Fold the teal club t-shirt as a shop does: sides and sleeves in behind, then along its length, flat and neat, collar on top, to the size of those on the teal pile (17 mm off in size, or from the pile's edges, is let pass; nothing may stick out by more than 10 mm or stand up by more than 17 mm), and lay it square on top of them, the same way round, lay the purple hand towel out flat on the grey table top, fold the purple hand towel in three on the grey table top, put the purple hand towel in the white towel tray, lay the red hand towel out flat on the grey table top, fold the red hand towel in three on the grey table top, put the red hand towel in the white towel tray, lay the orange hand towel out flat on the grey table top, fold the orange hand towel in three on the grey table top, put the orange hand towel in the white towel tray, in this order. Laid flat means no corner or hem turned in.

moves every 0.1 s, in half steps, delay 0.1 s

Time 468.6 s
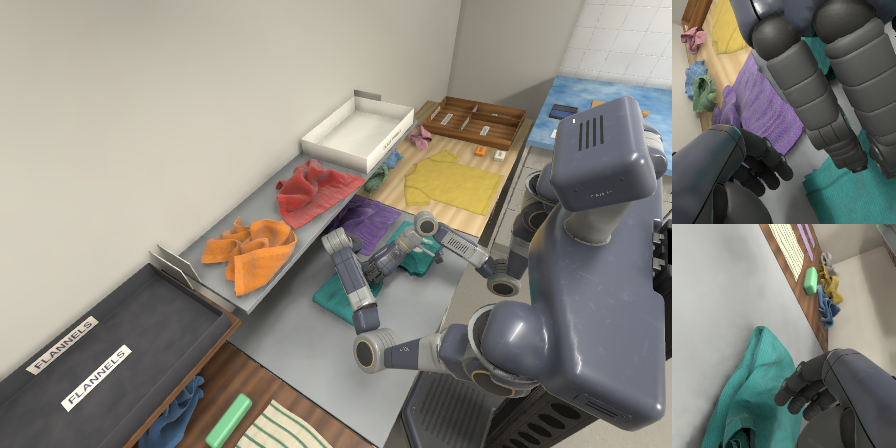C544 R515719414461589525436494423040t515520625i521574625m504576626r487576622l472578610e609713404 L491720434473595517436496423044t515482624i521424626m504424625r488424622l472422609e510691337

R488500484516500484500t500499500i501500500 L486504484516498480500t500499500m500501500
R492502490514500484500t500498500i500501500 L492506490512498482500
R496508496508500486500 L496504494504500488500
R498518500500500488500 L502506498496502496500
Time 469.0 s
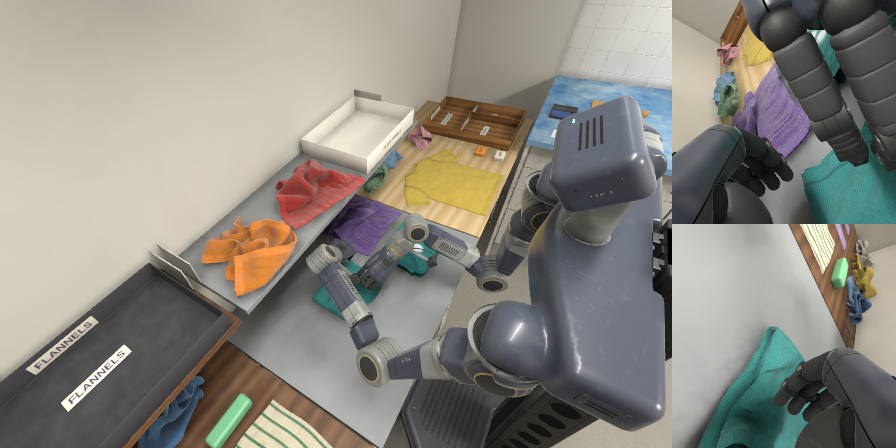C544 R512719412472590534437510423040t515520624i521574625m504575625r487575622l472577610e602712407 L488721431487595527437513423042t515482624i521425626m504425625r488424622l472422609e511693334

R498526502498502490500 L502506502492502498500
R498532502498502490500 L502506502492500498500
R498528500498500492500 L502506500494500498500
R500520498498500492500 L502506500494500500500
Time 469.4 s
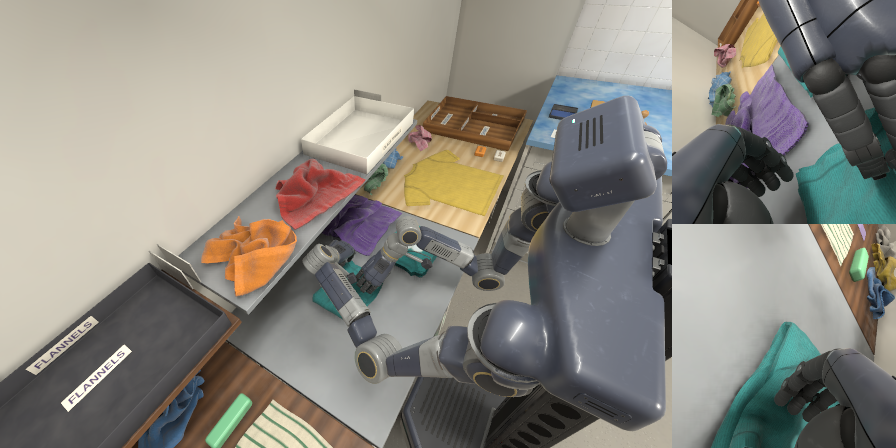C544 R512726412480592534437515424040t515519624i521574625m504575625r487575622l472577610e601712407 L488723431489597522437510423042t515482624i521425626m504425625r488424622l472422609e510691336

R502512500 L502504500494500500500
R504506502498500498500 L504502502
R506504506498502498500 L506500506496500500500
R506502508498502498500 L508500508
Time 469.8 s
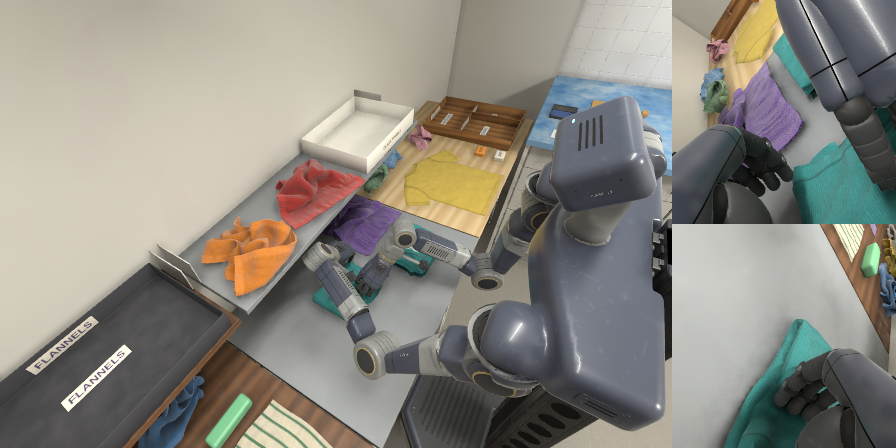C544 R512728412483593532438516423040t515519624i521574625m504575625r487575622l472577610e600712407 L489724432490598519437508423042t515482624i521425626m504425625r488424622l472422609e509690338

R508502512 L510502510498500500500
R512502514498500498500 L510502512496500500500
R514502516 L512500514
R514500516 L512500516498500500500
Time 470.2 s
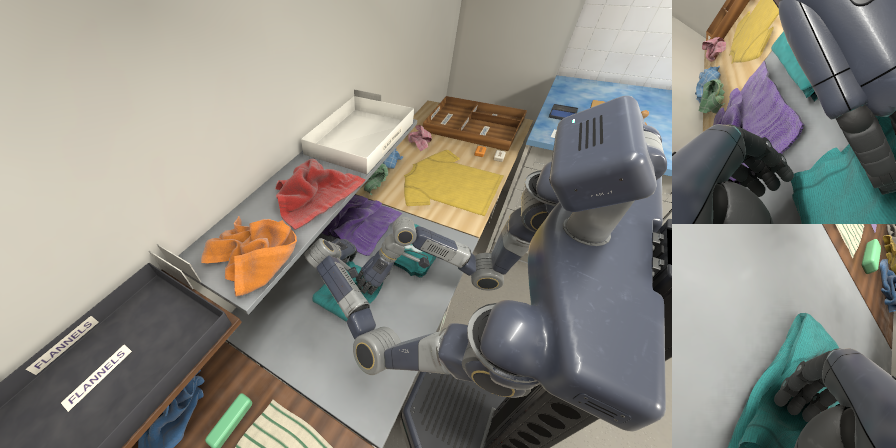C544 R514729415485594531437516424040t515519624i521575625m504575625r487575622l472577610e601712407 L490724434490598516437506423042t515482624i521425626m504425625r488424622l472422609e509688341

R516500518498500498500 L514500518498500500500
R516500520 L516500518496500500500
R518500522 L516500520
R518500520500500498500 L514498520498500500500
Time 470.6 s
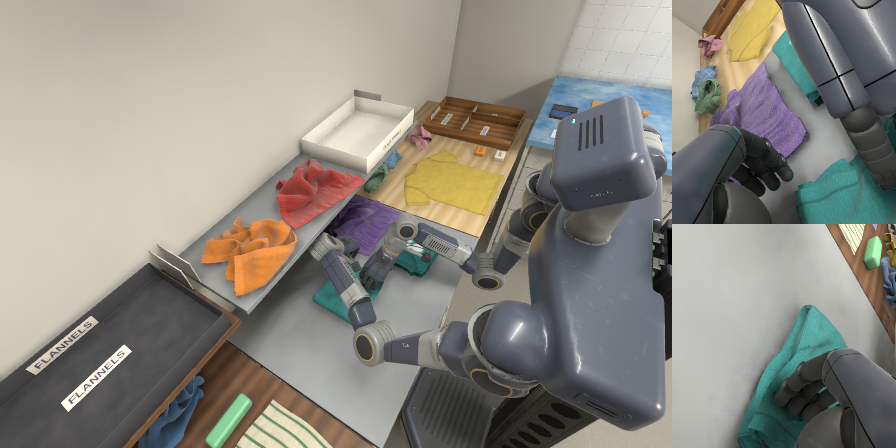C544 R517729420486594530438515423040t515519624i521575625m504575625r487575622l472577610e602712408 L493725439490599513437504423042t515482624i521425626m504425625r488424622l472422609e510686345

R512500512 L510498510
hold
hold
hold
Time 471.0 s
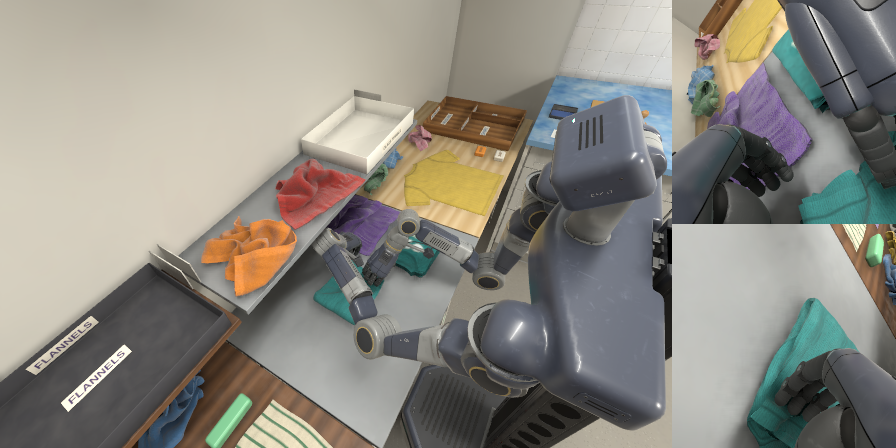C544 R519729422487594530438516423040t515519624i521575625m504575625r487575622l472577610e603712408 L495725441490599513437504423042t515482624i521425626m504425625r488424622l472422609e510685346

hold
L502498500
R500502500496500502500 L504504500498500500500
R502510502490500506500 L506520500496500502500
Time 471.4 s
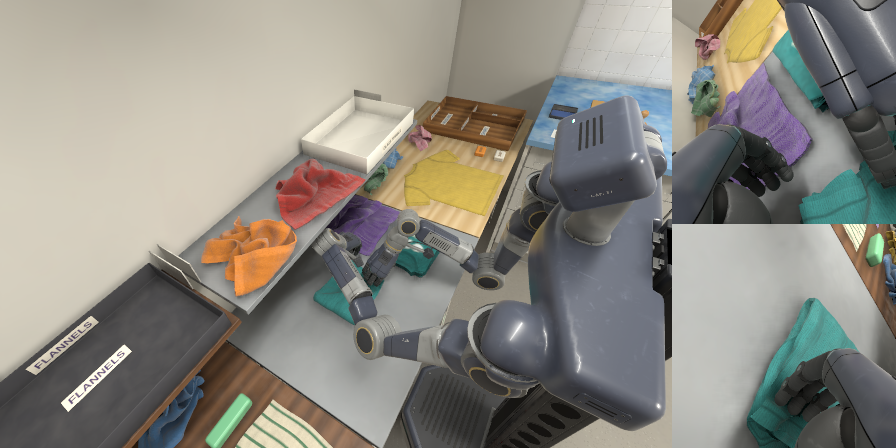C544 R519730422486595529438514423040t515519624i521575625m504575625r487575622l472577610e603712408 L495725441490599512437503423042t515482624i521425626m504425625r488424622l472422609e510685347

R504518506484502508500t500499500 L508532500494502504500
R502520506482500510500 L510536500492502506500
R502516504482500510500i500501500m500501500r500501500l500501500 L510530500492500506500
R504512504482500508500 L508522500492498506500
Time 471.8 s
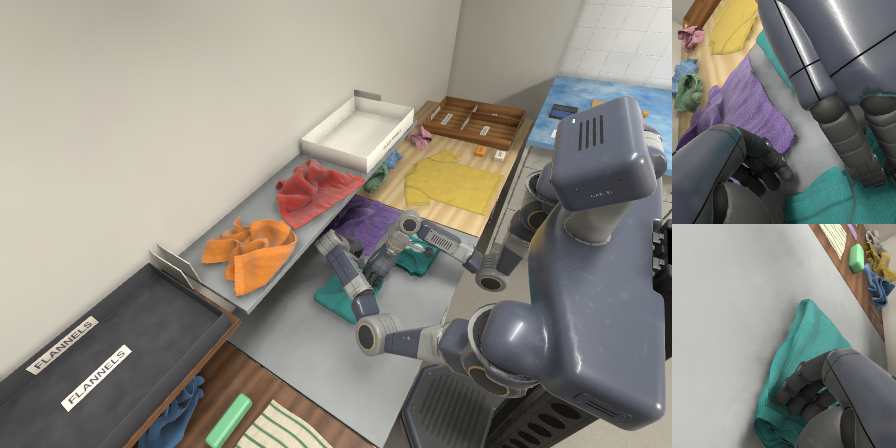C544 R519733423479597515437498423041t515519624i521575625m504575625r487576622l472577610e606713406 L496733441486599506436496423042t514482624i521425626m504425625r488424622l472422609e512685348

R504512504486500506500 L504514500494500504500
L502506500496500502500t501500500
R500506500498500500500
L500504498
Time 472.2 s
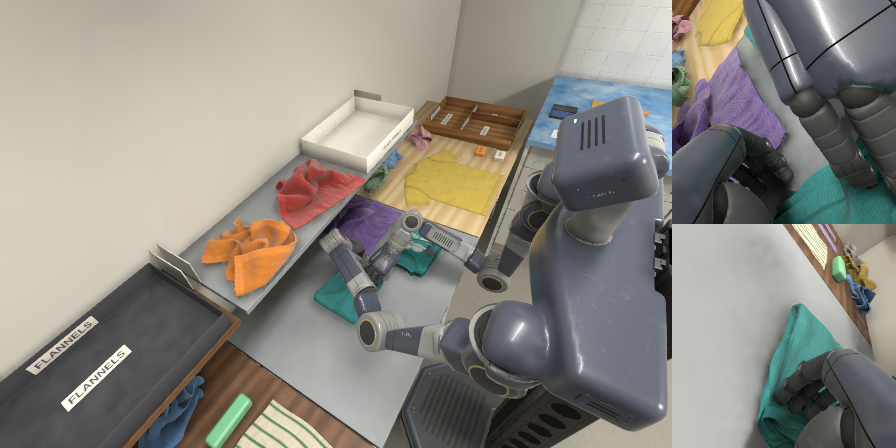C544 R519734423476597509437492423042t515519624i521575625m504576625r487576622l472578610e607713406 L497734441484599503437493423043t514482624i521425625m504425625r488424622l472422609e512685350

Rt500502500r500495500l500495500 Lt501498500i500501500r500506500l500506500
Rt501508499i500497500m500498500 Lt501492499i500504499m500502499r500507500l500507500
Rt500502500i500501500m500499500r500497500l500497500 Lt502485497i500508498m500504499
Rt501508499i500496500m500497500r500497500l501498500 Lt502480496i500510498m500505499
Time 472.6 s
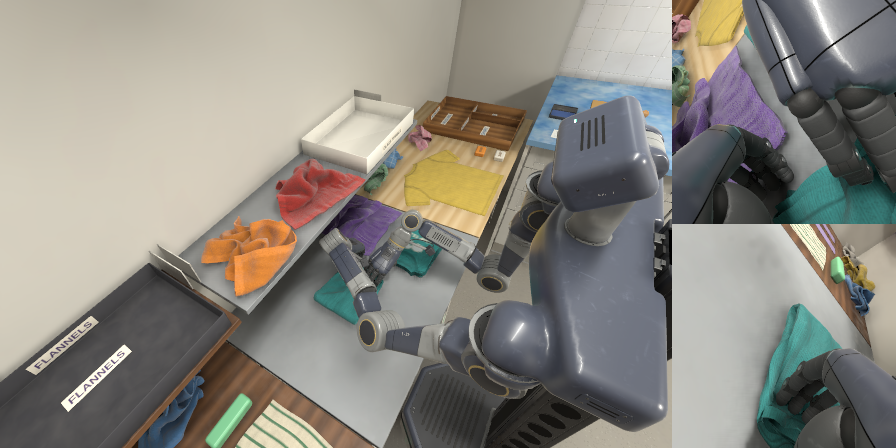C544 R519734423476597509437491423036t515523624i521575625m504575625r487572622l472573610e606713406 L496734441484599503437493423034t514477624i521429624m504427624r488430622l472428609e512685350

Rt500499500m500497500r501500500l501500500 Lt502486497i500506499r500502500l500502500
Rt500504499i500498500m500499499r500498500l500498500 Lt502489498i499506500m500505500r500503500l500503500
Rt499497501m500499500r500501500l500501500 Lt501496500i500503500r500504500l500504500
Rt500501500r500497500l500497500 Lt500501501i500501500r500504500l500504500
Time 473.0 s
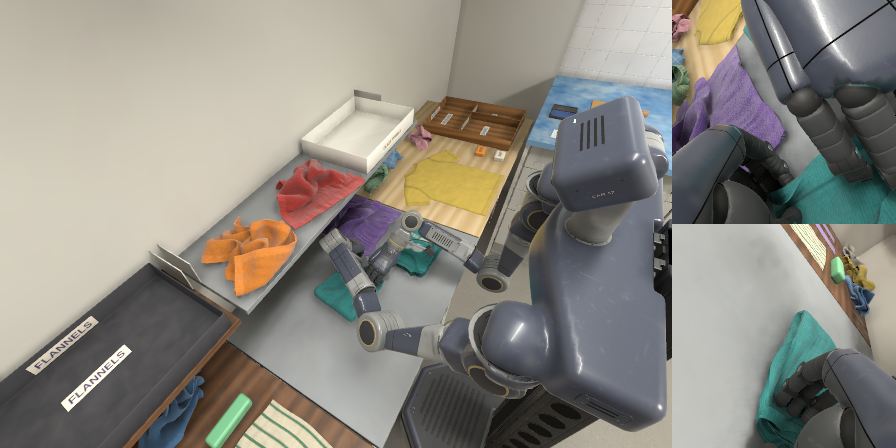C544 R519734423476597509437491423033t515525624i521573625m504573625r488570622l472572610e606713406 L496734441484599503437493423015t515464621i521437624m504432624r488433622l472431609e512685350

Rt500506499i500496500m500498500r500498500 Lr500503500
Rt500501500m500497500r500499500l500499500 Lt500505502i500498501m500500501r500499500l500499500
Rm500497500 Lt500508502i500496501m500498500r500496500l500496500
Ri501501500m500501500r500499500l500499500 Lt500510502i500495501m500498500r500495500l500495500
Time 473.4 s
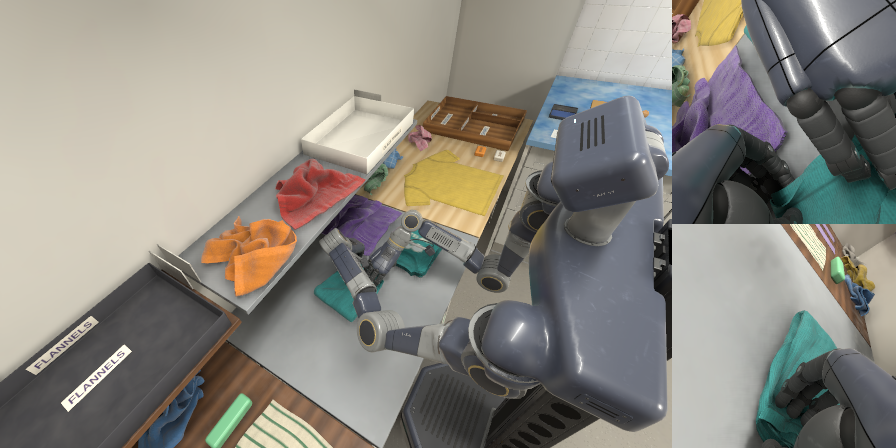C544 R519734423476597509437491423029t515527624i520572625m504570625r488569622l472571610e606713406 L497734441484599504437493423018t515467622i521435625m504432625r488434622l472432609e512685350

Rt501507499i500497500m500499500r500498500 Lt500510502i500496501m500498500
Rt500499500i500499500m500500501r500499500l500500499 Lt501509502i500497501
Rt500504499i500498500m500498500r500499500l500499500 Lt501503501i500499500r500504500l500504500
Rt499497501i501500501 Lt501493499i500504499m500502500r500505500l500505500
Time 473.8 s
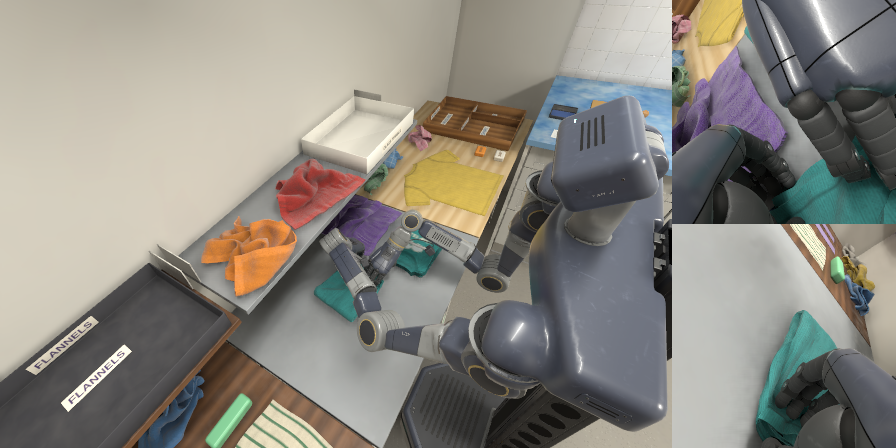C544 R519734423476597509437491423028t515528624i520572625m504570626r488567622l472570609e606713406 L497734441484599504437493423027t514473624i521432625m504431625r488431622l472429609e512685350

Ri501496501m500497500 Lt502485496i500507498m500504499
Rt500498501 Lt502482495i500509498m500505499
Rt500502500i500498500m500499500r500498500l500498500 Lt502487497r500502500l500502500
Rt501500500i500496500m500499500r500501500l500500499 Lt501496500i500502500r500502500
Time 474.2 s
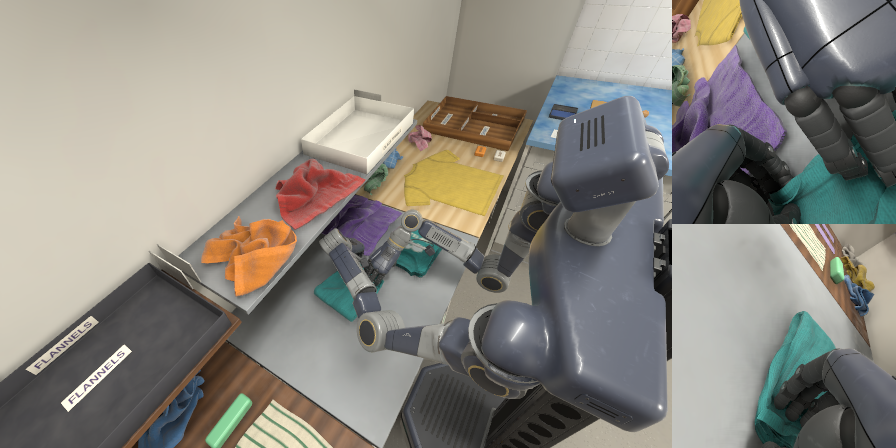C544 R519734423476597509437491423027t515527624i521571626m504568626r488567622l472569610e606713406 L496734441484599503437493423007t515458620i521438624m504435624r488436622l472434609e512685350

Rt500501500i500497500r500497500l500497500 Lt501498500i500503500m500502500r500503500l500503500
Rt500506499i500494499m500497499r500496500l500496500 Lt501499500r500503500
Rt500501500i500496499m500499500r500497500l500498500 Lt500502501i500502500l501503500
Rt501507498i500493498m500497499r500497500l500497500 Lt500504501i500501500r500502500
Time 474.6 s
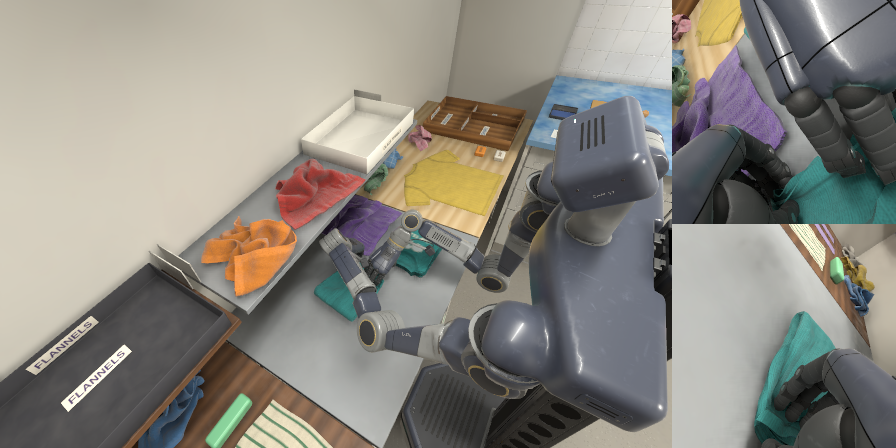C544 R519734423476597509437491423022t515531624i521568625m504566625r488563622l472565609e606713406 L496734441484599504437493423006t515459621i521439624m504437624r488439622l472437609e512685350

Rt500500501i500495500m500497500r500501500l500501500 Lt500501501i500502500l500502500
hold
Ri501499501r500501500l500501500 Lt501499500m500501500
Rt500506498i501496499m500498499r500496500l500496500 Lt501500500r500501500l500501500
Rt501515496i500492498m500496499r500495500l500495500 Lt501496499i500504499m500502500
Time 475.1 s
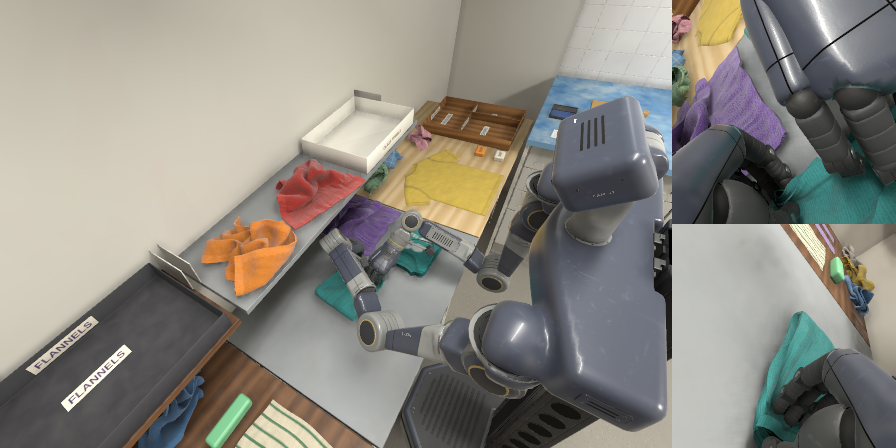C544 R519734423476597509437491423017t515532625i521566626m504563625r488563622l472565609e606713406 L497734441484599504437493423006t515459621i521439625m504437624r488441622l472439609e512685350

Rt502520493i500489497m500494498 Lt502490496i499507497m500504499
Rr500498500 Li499508497r500501500
Ri500493498m500496499r500498500l500498500 Lt501490496
R504506498502500498500 Lt501491497
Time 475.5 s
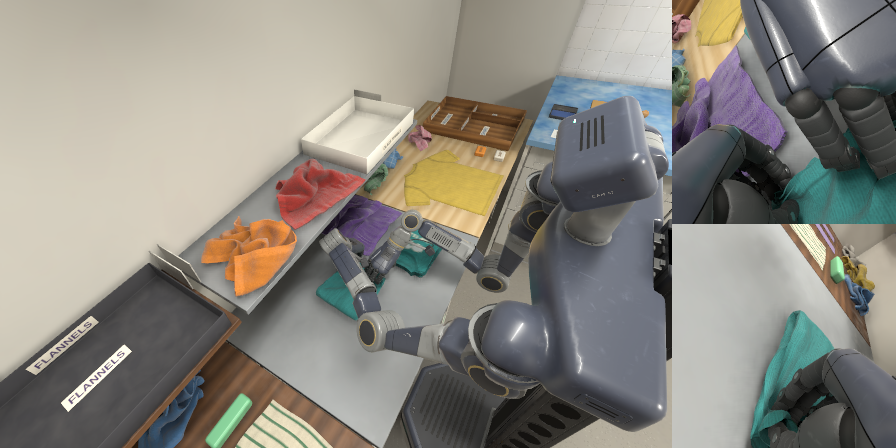C544 R519734423476597509437492423001t516544621i521560624m504560624r488558622l472560609e606713406 L496734441484599504437493423003t515458621i521440624m504439624r488442622l472440609e512685350

Rt501509496 Ll500501500
Ri500493498m500496499r500499500 Lt502490497i500508498m500503499
Lr500501500
Rl500499500
Rt501510496i500492498 Li500509497m501504499r500501500l500501500
Lt501490496r500501500
Rr500499500
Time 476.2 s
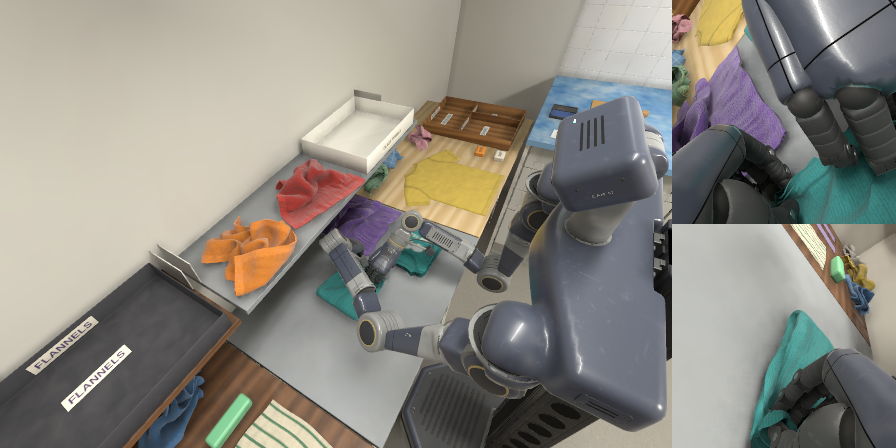C544 R519734423476597509437492423001t516543621i521560624m504559624r488556622l472558609e607713406 L496734441484599504437493423002t516457622i521440625m504440624r488444622l472441609e512685350

Rm500496499 Lt501489496
Rt501511496
Rl500499500 L502502498i499510497
Ri500492498 Lm500504499r500501500l500501500
Rm501495498r500499500
Ri500491497
Rt501512495 Lt502488495m500505498
Rl501499500
hold
R502498496504500502500 L500494494504500504500
R500488490510500508500 L498484490508502508500
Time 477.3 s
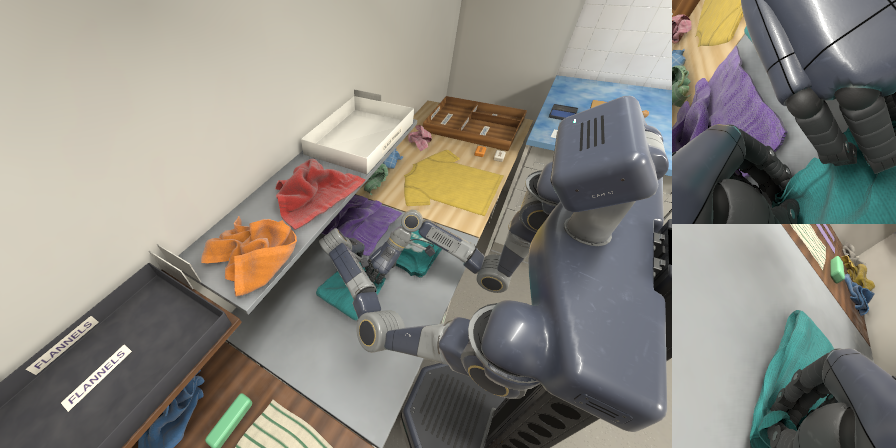C544 R519733423476597510437492423001t517543622i521560625m504558625r488555622l473557609e607713406 L496734441484599504437493423002t516457622i521440625m504441625r488444622l472442609e512686349

R500480486512500510500 L498476486508502510500i500511497e492512472
R500474484512502512500 L498472484508500510500r500501500l501501500
R498472484510502514500 L498472486510500512500
R498474486510500512500 L498474486510502512500i499511496m500504499
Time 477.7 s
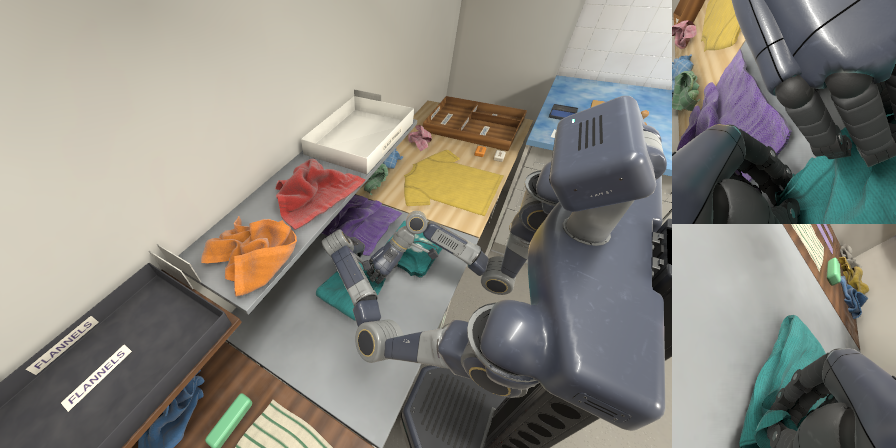C544 R518729421468593518437493423000t517543622i521560625m504558625r488555622l473556609e611714403 L495729439477597510437493423001t516457622i522440626m504441624r488445622l472443609e511689342

R498474488512500512500 L498474488510502510500
R496474488512502514500 L498474488508502510500t501487495
R498476486510502512500 L498474486508500512500
R498476486510500512500 L498476486508500512500r500501500l500501500
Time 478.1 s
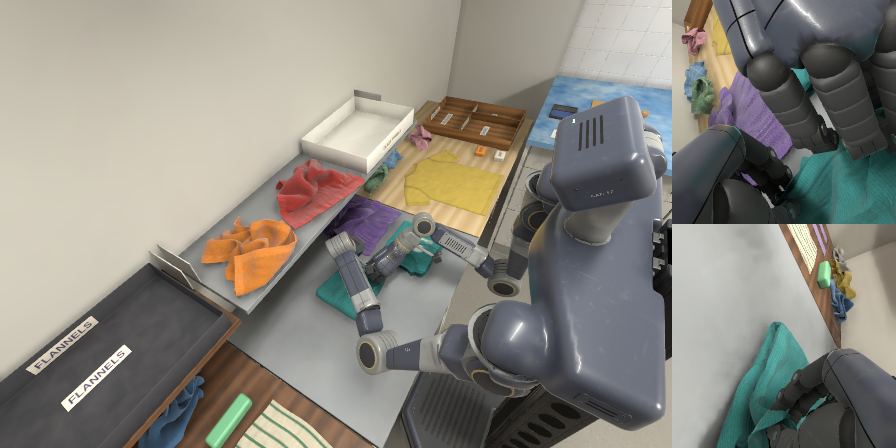C544 R517723418459587526437493423000t517543622i521560625m504558625r488555622l473556609e614714401 L494722436467593518437493423001t516457622i521440626m504442625r488445622l473443609e511692337

R498482492506500508500 L498484492506500506500i499511496
R500492496502500504500 Lm500505498
hold
hold
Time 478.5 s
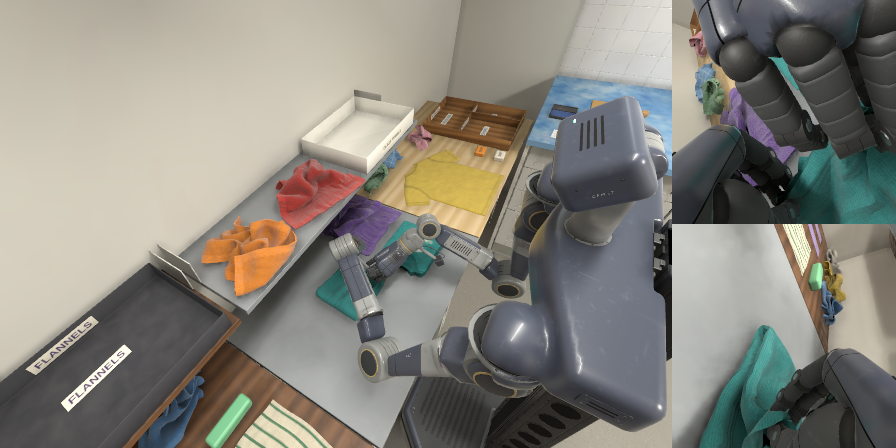C544 R516720417455585529437493423000t517543622i521560625m504558625r488555622l473556609e616714401 L494721435465591521437493423001t516457622i521440626m504442625r488446622l473444609e511693336

L502498498
hold
hold
hold
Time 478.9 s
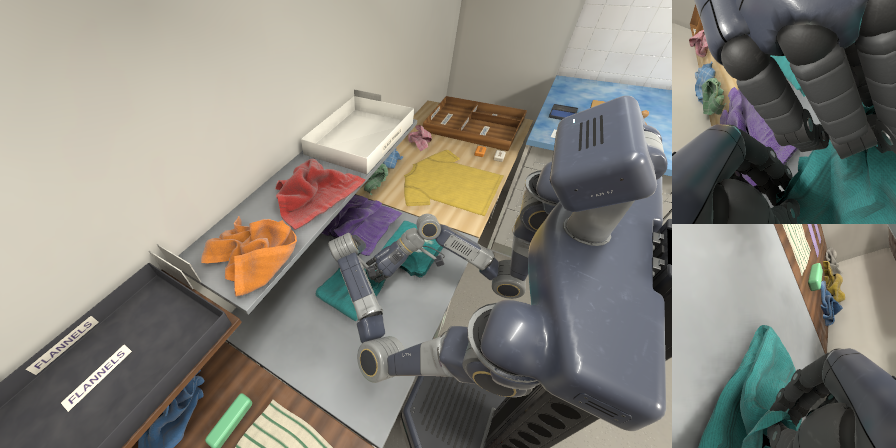C544 R516720417455585529437493423000t517543622i521560625m504558625r488555622l473556609e616714401 L494720435465591521437493423001t516457622i521440626m504442625r488446622l473444609e511693336

hold
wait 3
R502510500492500502500 L502510502492500504500
R502522502484500504500 L502522504484500506500
R500526502480498504500 L504524506482498506500
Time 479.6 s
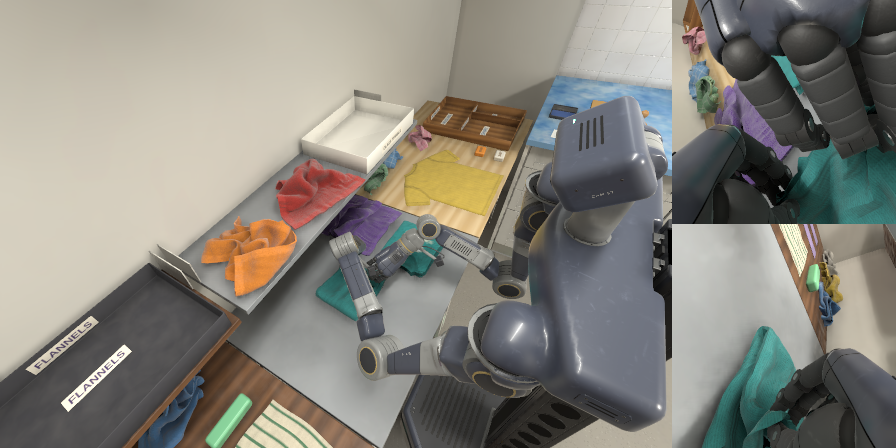C544 R516723417454586522437485423000t517544622i521560625m504558625r488555622l473556609e617714400 L494724436462592513437485423001t516457622i521440626m504442625r488446622l473444609e511691338

R500524502480498506500 L502522506480498504500
R502520502480498506500 L504520504480498504500
R502518500480498504500 L504516504482498506500
R502512502482498504500 L504510504482498506500
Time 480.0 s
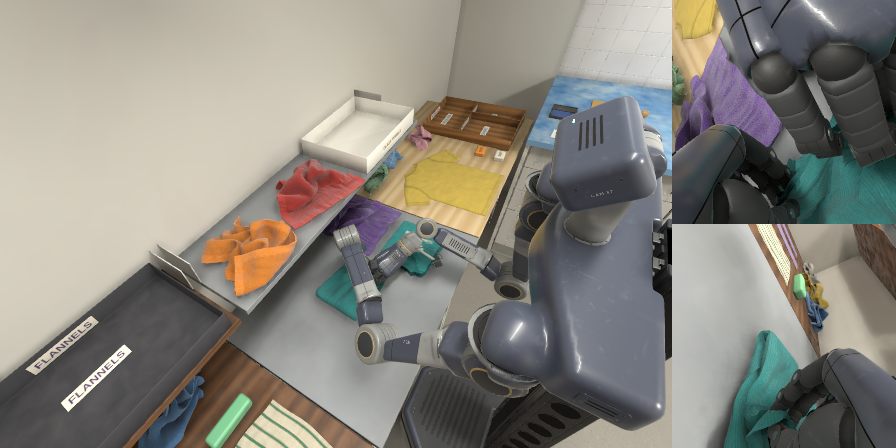C544 R516728417451586509439473425000t517544622i521560625m504558625r488555622l473556609e618714399 L494728436460591501439474425001t516458622i521440626m504442625r488446622l473444609e510687345

R502508502484498504500 L502508504482498504500t501488495
R500504500490498500500t500511495 L502504502490498500500t501490497i499509497m500503499
R500502500500498494500t500511496 L502500500498500496500t501491497
R502502500504500490500t500506498i499493498m500497499r500501500l500502500 L502500500502500496500t501495498i500507498m500501499r500499500l500499500
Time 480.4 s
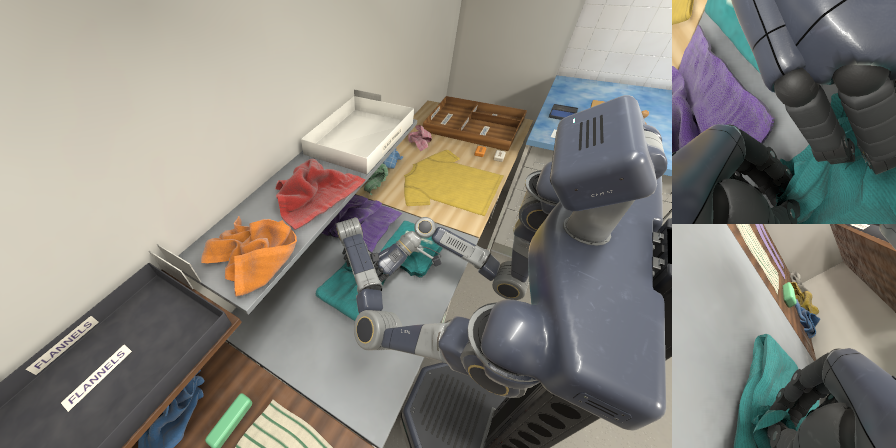C544 R516729418451587502440468427000t517544622i521560625m504558625r488555622l473556609e616714400 L494729437460591493440467427002t515458623i521440626m504442625r488446622l473444609e510683349

R502500500504500490500t499495501i499499500m500502500r500506500l499506500 L502500500504500496500t500504500i500501499m501498500r500494500l500494500
R502500500504498490500t499488502i500502500m500504500r500508500l500507500 L502500500504500494500t500510502i500498500m500496501r500491500
R502500502504498492500t499487502i500504500m500505500r500507500l500507500 L502500500504498494500t500510502i500497500m500496501l500493500
R504500504504498492500t499488502i500506501m500506501r500506500l500506500 L502500502504498494500t500512501i500494500m500494500r500493500l500492500
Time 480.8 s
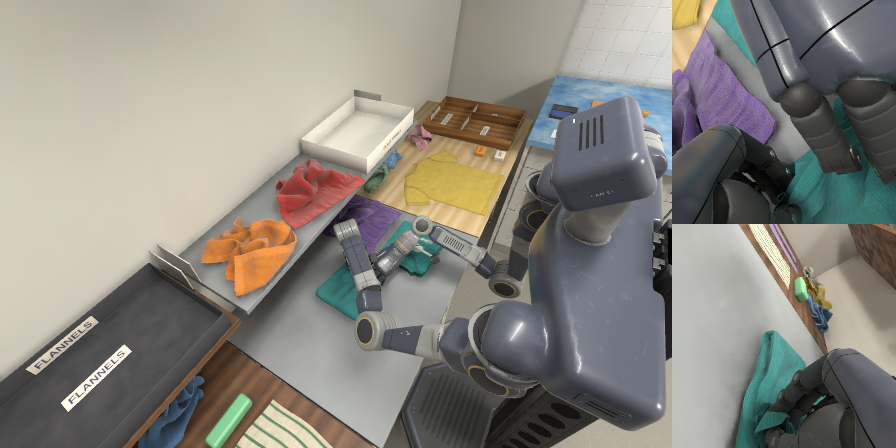C544 R517730418457590505438475425012t516534624i521561625m504562625r488562622l473563609e614714402 L495729438463593495439472426012t515466624i521439625m504439626r488438621l473438609e510684349

R504498504504498490500t499494501l500505500 L504498502504500494500t500505500i500497500m500497500r500497500l500495500
R506500506504500492500t500497500i500503500m500503500r500503500 L506498504502500496500t500504500i500496500m500496500r500496500l500496500
R510500510504500494500t500498500i500503500m500502500r500503500l500503500 L508500508502500496500t500502500i500497500m500497500r500497500l500497500
R514500516i500502500m500502500 L510498514
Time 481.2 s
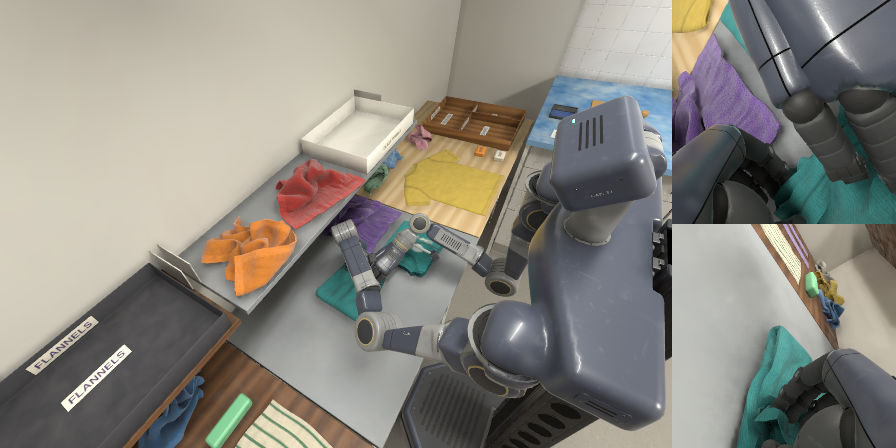C544 R518730420463593507438481424023t515528624i521566625m504566625r488567622l473569609e612714403 L496730439467594497438475425023t515472624i521434625m504434625r488433621l473432609e511684350

R514500518502500496500t500498500i500502500m500502500r500502500l500502500 L512498516500500496500t500503500i500498500m500498500r500498500l500497500
R514500518502500496500 L516500516500498496500t500502500
R514500518502500496500t500498500i500502500m500502500r500502500l500502500 L514498514502498496500t500502500i500498500m500498500r500498500l500498500
R512500514502498494500 L510498512
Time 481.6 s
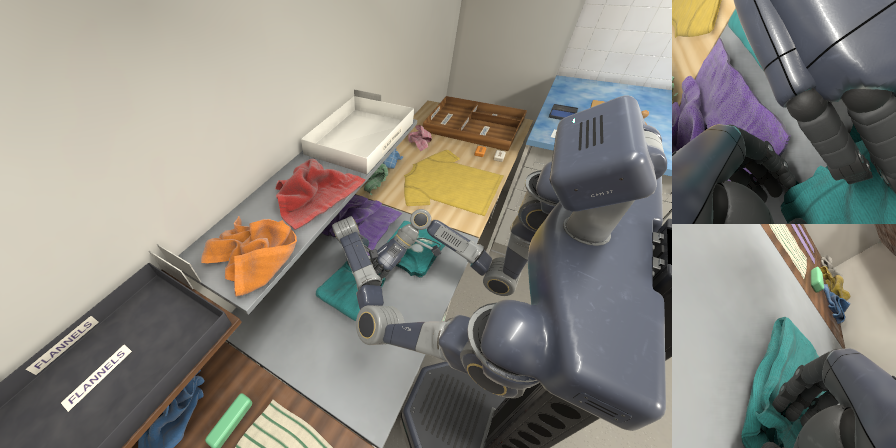C544 R521730425465593508437483424028t515526625i521568625m504568625r488569622l472571609e611714403 L499730443470595497438478425028t515475624i521432625m504432625r488431622l473429609e512682353

R506498508t500498500i500502500m500502500r500502500l500502500 L506498508502500496500t500502500i500498500m500498500r500498500l500498500
R504496504500500498500 L502496502504500494500
R502492500498500498500t500497500i500502500m500502500r500502500l500502500 L500492498506500492500t500503500i500498500m500498500r500498500l500498500
R500486498 L500488494506500490500t500502500
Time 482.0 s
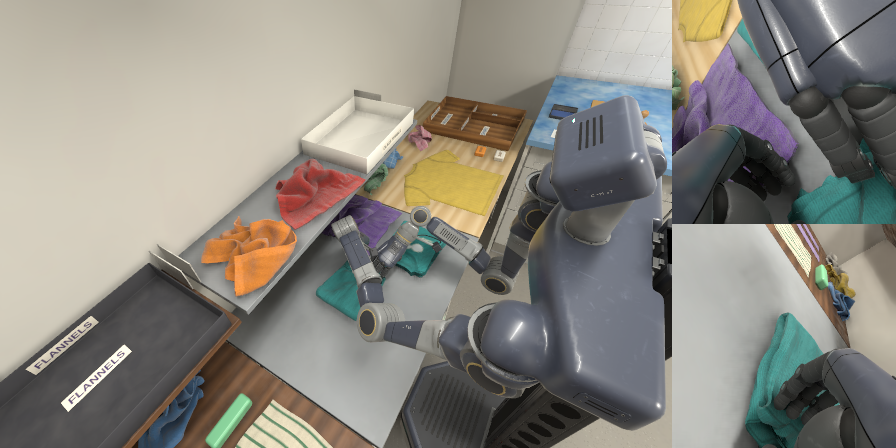C544 R522729426468594508437485423032t515524625i521571625m504571625r488571622l472573609e610713405 L499729444474596499437482424032t515476624i521430625m504429625r488429622l473427609e512682353

R498484498496500500500i500502500m500502500r500502500l500502500 L498484494506500490500t500502500i500498500m500498500r500498500l500498500
R496480496496500500500i500501500 L498480494508500492500
R496478494496500500500 L496480492506500492500
L498486494
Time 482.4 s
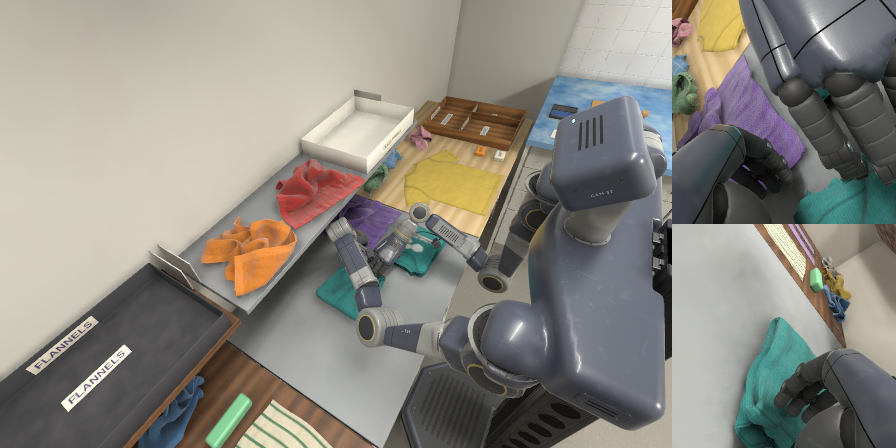C544 R521725425468595505437483424035t515522625i521572625m504572625r488573622l472574609e607713406 L499725443481598504436491423036t515478624i521428625m504428625r488427622l472425609e511683351

R500494498
L502498498502500500500
hold
hold
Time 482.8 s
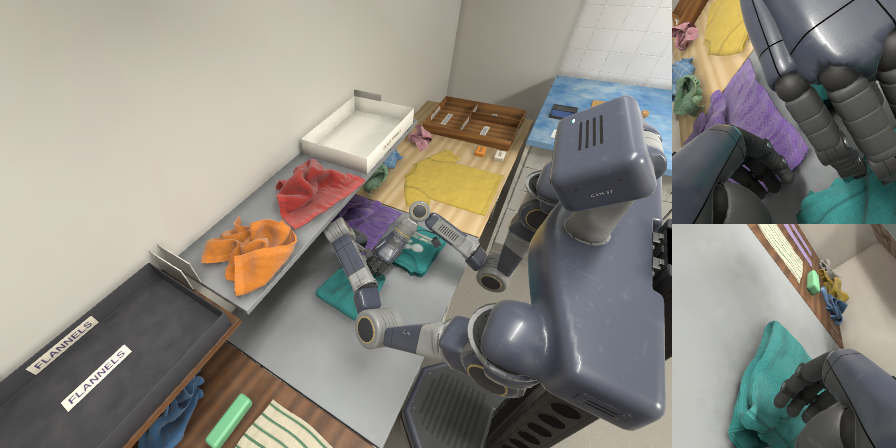C544 R521725426468595505437482424035t515522625i521572625m504572625r488573622l472575609e607713406 L499725443481598505436492423036t515478624i521428625m504428625r488427622l472425609e511683351

R492504492498498498500t500496500i500503500m500503500r500503500l500503500 L500504496498500498500t500502500i500498500m500498500r500498500l500498500
R486510488496498496500l500504500 L500510496496498498500t500504500i500496500m500497500r500496500l500496500
R486512490496500494500t500494500i500505500m500505500r500505500l500505500 L500512496496498498500i500497500m500497500r500497500l500497500
R490514494496500494500 L500514496498500498500
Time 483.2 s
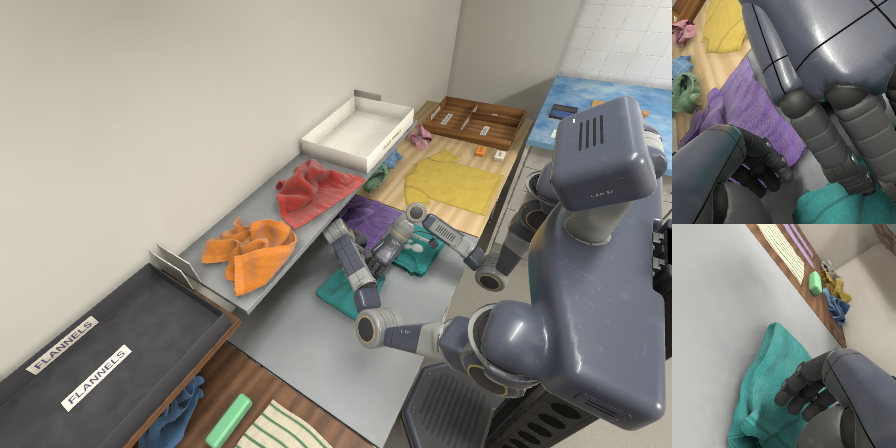C544 R519727424471596502437483424043t514518625i521576625m504576625r488576622l472578609e605713407 L498727443483598502437491423042t515481624i521425625m504425625r488424622l472422609e511683351

R496516496 L500516496
R500520496 L502520498
R502524498 L502524498
R502524498 L502524498500500500500
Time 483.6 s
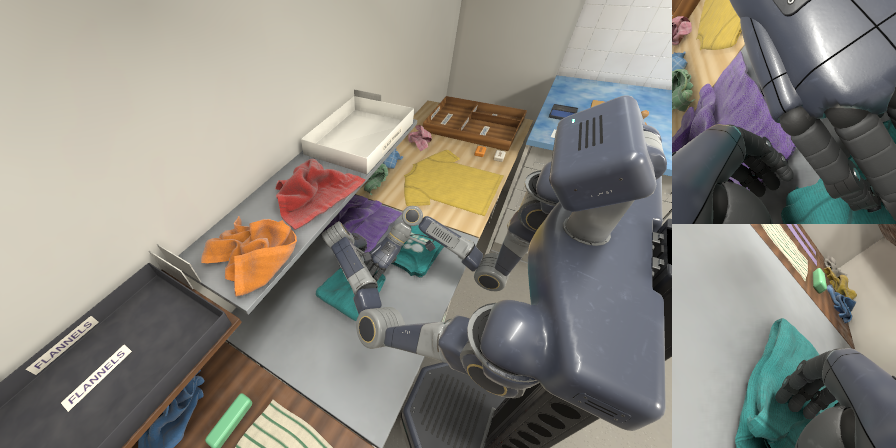C544 R518731423472596501437483424047t514516625i521578625m504578625r488578622l472580609e606713407 L498731443483599502437491423043t515482624i521425625m504424625r488424622l472422609e512684351

R500520498 L500520498
R500514498t501503500i500499500r500497500l500497500 L500514498t500499500m500501500r500503500l500503500
R502510498498500500500t501502500i500498500m500498500r500498500l500499500 Lt501494500i500503500m500502500r500506500l500506500
R500510498496500502500t501506500m500499500r500494500l500495500 L500504496498500500500t501490499i500505499m500503499
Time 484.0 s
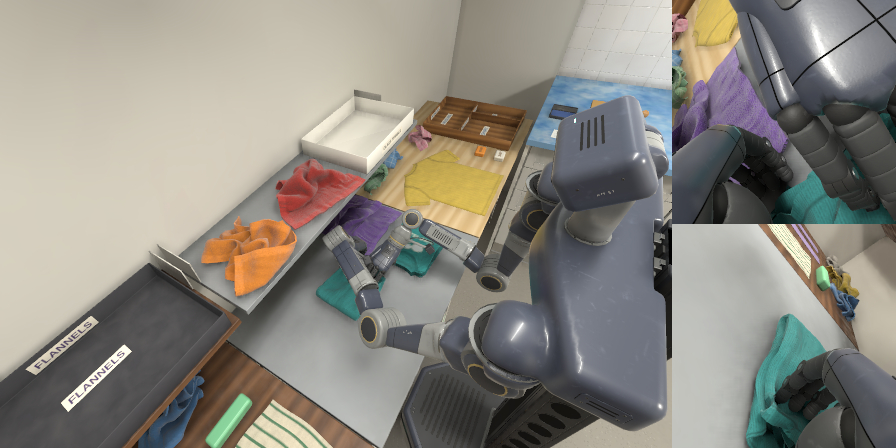C544 R518733423472596501437482424046t514516624i521577625m504578625r488576622l472578609e607713407 L498734443483599503437491423041t515481624i521425625m504425625r488427622l472425609e513684351

Rt502513498i500495499m500497499 Lt502483497i500508499m500504499
R500510498496498502500t503521497i500491499m500495499 L500504498498500502500t501485497i500508499m500505499r500503500l500503500
R500508496494498504500t503521495i500489498m500494498r500498500l500497500 L500502498498500502500t502483496i500509499m500506499r500503500l500503500
Rt502515496i500490498m500494499r500497500l500496500 L502502496m500505499r500504500l500504500
